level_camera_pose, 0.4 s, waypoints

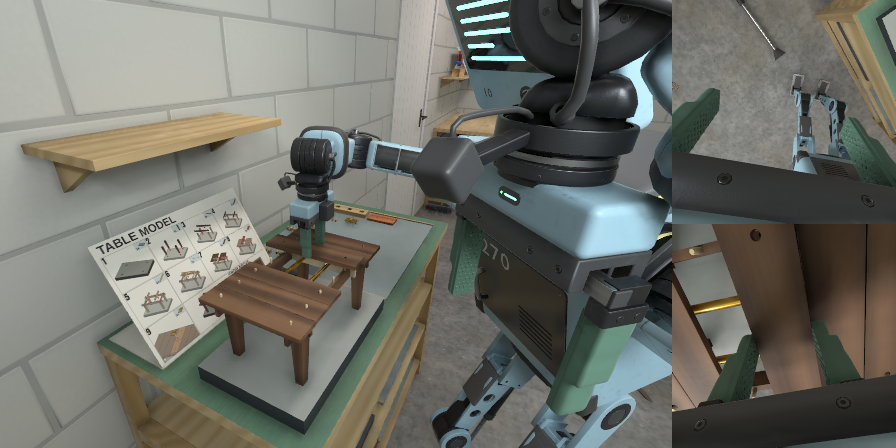R -46 386 694, 0 100 0, 44 0 90, 49. L 130 181 206, 0 100 0, -23 0 97, 110. Base. Camera 621, 1 43 90, 100 -1 0
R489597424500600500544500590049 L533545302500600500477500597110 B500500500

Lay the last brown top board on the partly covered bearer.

R488598424501600500547499589040 L532545302
